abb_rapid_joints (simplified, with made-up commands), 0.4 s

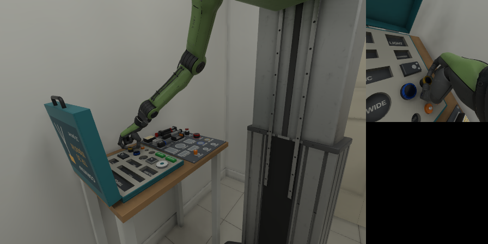R joints -22 38 68 -21 59, 283 -522 829, 0 -6 -100, 80 -60 4, 9, tips 18 29 107, 19 63 108, 6 44 63, -10 42 56. Torso joints 931. Base. Camera 460 237 1159, -52 -81 -27, -83 55 -6
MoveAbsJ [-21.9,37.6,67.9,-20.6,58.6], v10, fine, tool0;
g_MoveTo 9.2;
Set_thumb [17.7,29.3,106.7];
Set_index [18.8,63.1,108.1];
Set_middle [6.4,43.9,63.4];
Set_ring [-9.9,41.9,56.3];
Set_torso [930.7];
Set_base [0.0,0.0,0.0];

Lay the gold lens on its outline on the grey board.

MoveAbsJ [-36.4,44.1,78.9,-13.4,60.9], v150, fine, tool0;
g_MoveTo 0.0;
Set_thumb [18.0,37.2,103.0];
Set_index [20.1,52.9,103.3];
Set_middle [6.4,44.9,62.4];
Set_ring [-9.8,42.1,56.0];
